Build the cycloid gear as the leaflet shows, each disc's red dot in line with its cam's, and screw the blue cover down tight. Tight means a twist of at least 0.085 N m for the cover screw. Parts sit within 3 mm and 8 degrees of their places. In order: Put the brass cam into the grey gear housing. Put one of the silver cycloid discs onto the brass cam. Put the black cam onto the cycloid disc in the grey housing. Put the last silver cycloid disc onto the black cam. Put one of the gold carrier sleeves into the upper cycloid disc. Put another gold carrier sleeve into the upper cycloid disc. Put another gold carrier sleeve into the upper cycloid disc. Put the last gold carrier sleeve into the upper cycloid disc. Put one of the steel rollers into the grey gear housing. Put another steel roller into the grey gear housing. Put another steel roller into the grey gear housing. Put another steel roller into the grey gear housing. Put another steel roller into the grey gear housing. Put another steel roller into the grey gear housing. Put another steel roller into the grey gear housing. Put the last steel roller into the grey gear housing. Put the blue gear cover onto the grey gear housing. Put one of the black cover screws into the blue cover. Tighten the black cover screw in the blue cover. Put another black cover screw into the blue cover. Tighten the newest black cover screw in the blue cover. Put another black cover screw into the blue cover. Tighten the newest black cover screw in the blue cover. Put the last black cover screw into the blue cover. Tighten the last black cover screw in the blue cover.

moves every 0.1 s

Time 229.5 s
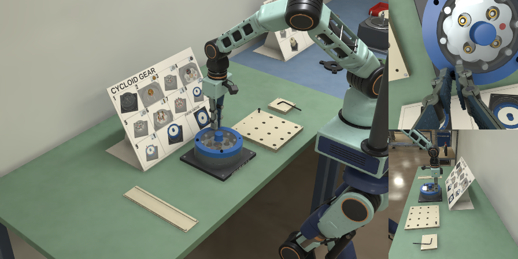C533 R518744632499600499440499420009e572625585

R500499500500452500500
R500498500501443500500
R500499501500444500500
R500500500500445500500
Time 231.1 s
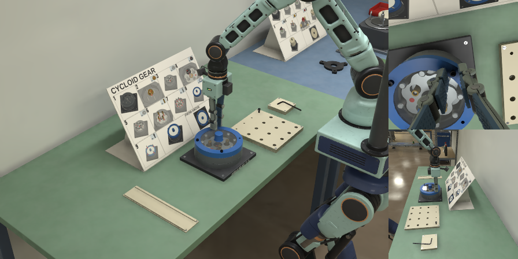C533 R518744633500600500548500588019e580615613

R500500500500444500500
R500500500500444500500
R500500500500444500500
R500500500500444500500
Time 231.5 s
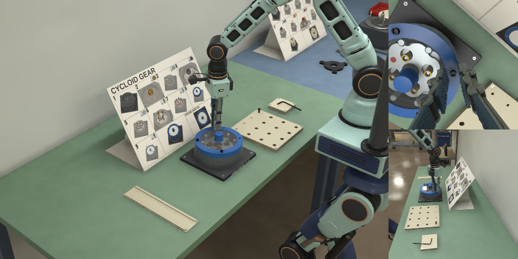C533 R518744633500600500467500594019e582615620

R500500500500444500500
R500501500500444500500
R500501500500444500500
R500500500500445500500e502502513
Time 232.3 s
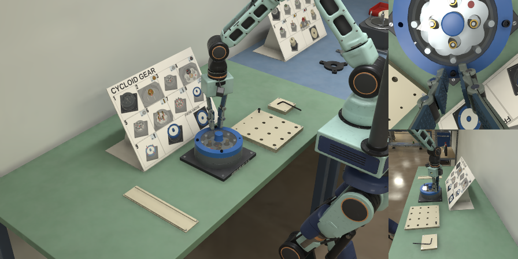C533 R518744633500600501410500457019e584617634

R500500500500444500500
R500500500500444500500
R500500500500444500500
R500501499500444500500
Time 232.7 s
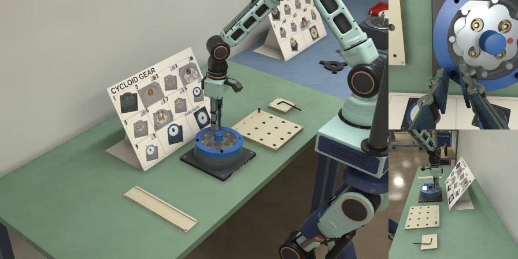C533 R518744633500600501472501404019e586620642

R500501500500448500500e505516532
R500500500500467500500
hold
hold
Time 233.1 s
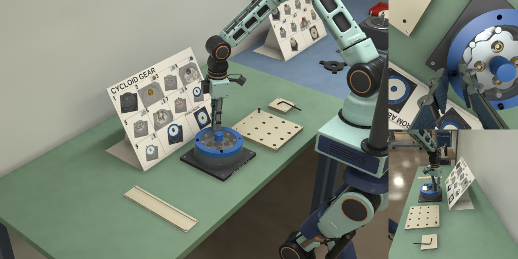C533 R518744633500600501522501402019e587624651

hold
R500500501499500500481
hold
hold
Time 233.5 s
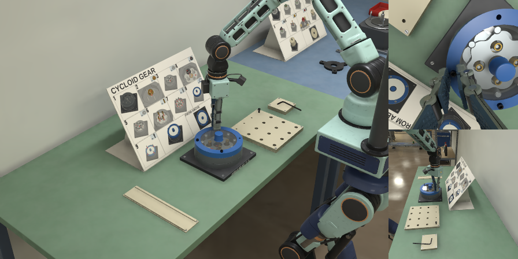C533 R518744633500600500522500402010e587624651

hold
hold
hold
R500500500500504500500e500502503
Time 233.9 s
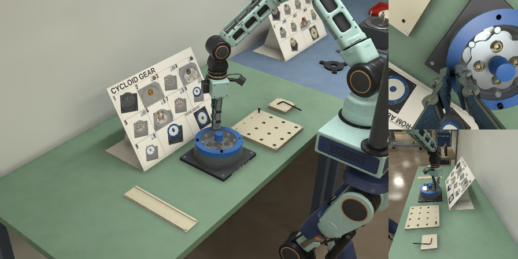C533 R518744633500600500522500402009e587624651

R500500500500524500500e500502502
R500500500500546500500
R500500500500557499500
R500500500500559499500
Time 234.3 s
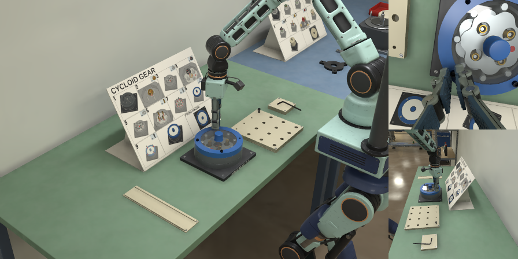C533 R518744633500600500465500406009e587623648

R500500500501560500500
R500500500501560500500
R500500500500559500500
R500500500500560499500
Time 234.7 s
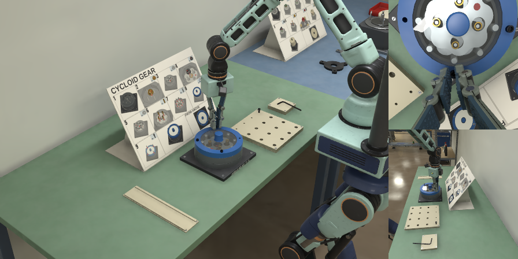C533 R518744633500600500405500468009e585619640

R500500500500560499500
R500500500501559500500
R500500500501559500500
R500500500500560500500
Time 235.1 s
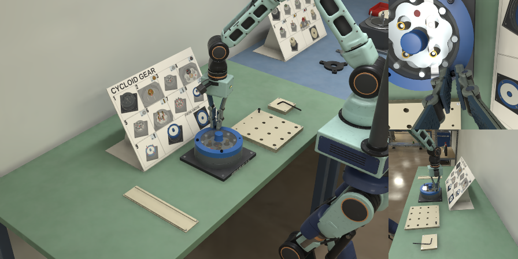C533 R518744633500600500416500554009e584616631

R500500500500559500500
R500500500500560499500
R500500500500560499500
R500500500500559500500
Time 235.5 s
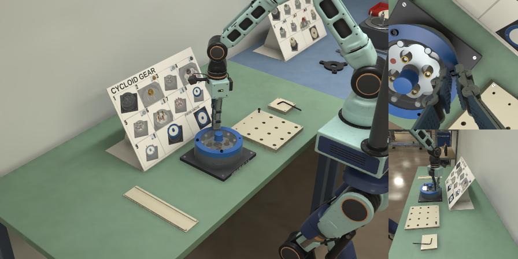C533 R518744633500600500490500599009e582615624

R500500500500559500500
R500500500500560500500
R500500500500559500500
R500500500500560500500
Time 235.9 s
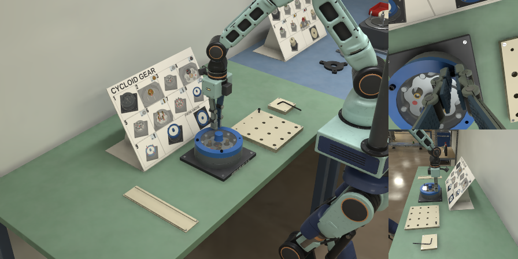C533 R518744633500600500571500570009e581615617

R500500500500560500500
R500500500500560499500
R500500500500559499500
R500500500501559500500
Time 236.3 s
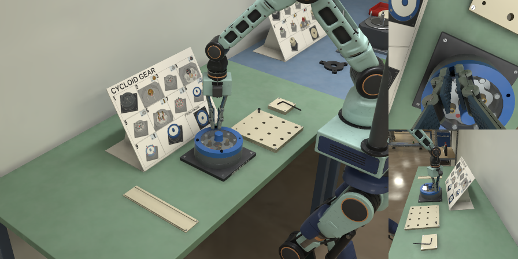C533 R518744633500600499599500488009e579616610

R500500500501559500500
R500500500500560500500
R500500500500561499500
R500500500500560499500
